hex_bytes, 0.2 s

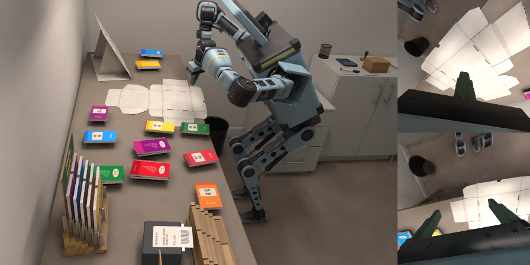R 92 666 1881, 0 100 0, 17 0 -99, 110. L 47 729 1616, -20 94 26, -76 1 -65, 0. Base. Camera 882, 6 53 84, 99 -10 0

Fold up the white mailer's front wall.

8008008008008008000006F498294F8B470DB83FFF800800800
